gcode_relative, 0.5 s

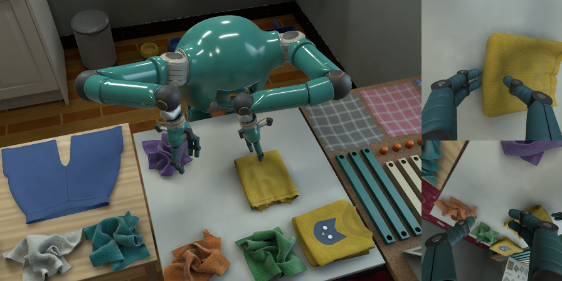R 480 -279 982, 26 14 -95, -73 68 -10, 59, tips 0 -39 146, 12 37 146, -12 37 147. L 411 -5 830, 20 24 -95, 98 0 20, 40, tips 0 29 145, 12 -28 146, -12 -28 146. Base. Camera 1166 -433 1993, -58 19 -79, 29 96 2

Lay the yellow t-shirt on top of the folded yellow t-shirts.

T1 G91 G1 X0.0 Y0.0 Z0.0 A0.0 B0.0 C0.0 S59.3
T2 G91 G1 X0.1 Y-0.1 Z-10.8 A0.0 B0.0 C0.0 S40.0
